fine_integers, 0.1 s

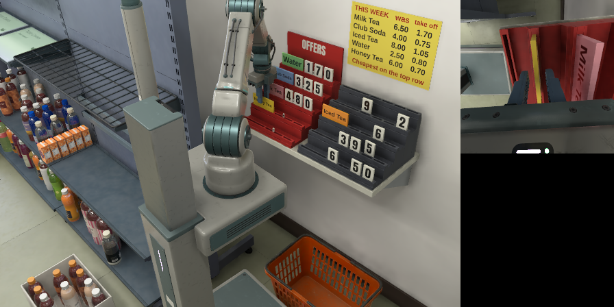R 493 353 108, 0 0 -100, 100 8 0, 25. Base. Camera -551 -884 1016, 46 67 -58, 79 -61 -7
49290,35270,10795,-21344,-23047,-10,2477,0,0,0

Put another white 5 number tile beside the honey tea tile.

49272,35243,11140,-21340,-23044,-39,2477,12,0,3
